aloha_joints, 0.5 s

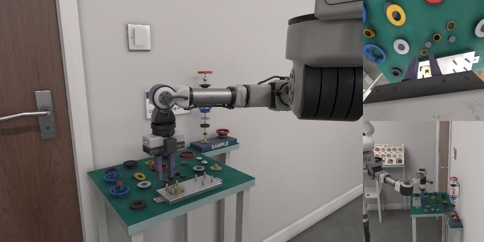R joints 63 81 -93 124 -99 93 -106, 638 0 43, 0 0 -100, -22 -98 0, 27. Torso joints 631. Base. Camera 121 467 354, 67 -70 -22, -73 -69 -2
[1.093, 1.412, -1.617, 2.165, -1.728, 1.622, -1.848, 0.25, 0.631, 0.000, 0.000, 0.000]

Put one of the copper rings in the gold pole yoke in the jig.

[1.099, 1.385, -1.652, 2.144, -1.772, 1.605, -1.871, 0.25, 0.632, 0.000, 0.000, 0.000]
